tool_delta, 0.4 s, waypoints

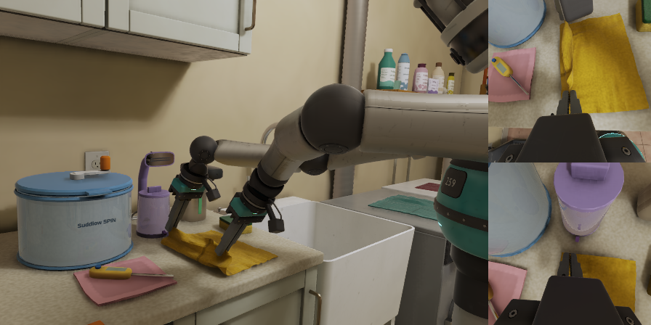R -176 302 944, -37 91 20, 67 11 74, 3. L -35 304 797, -44 85 29, 70 13 70, 2. Camera 352, 1 13 99, 100 -4 0

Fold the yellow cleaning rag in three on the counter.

R491532517500499504503 L492531514508501509500
